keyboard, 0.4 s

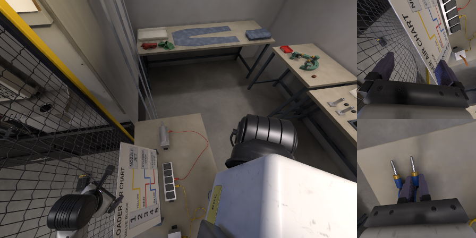R 256 1005 -303, 4 96 -29, -99 0 -14, 14. L -279 557 -23, -4 98 18, 85 13 -51, 94. Base. Camera 1023, 0 87 49, 100 0 0

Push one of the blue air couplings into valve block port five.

R> a17 r49 w38 e13 x13
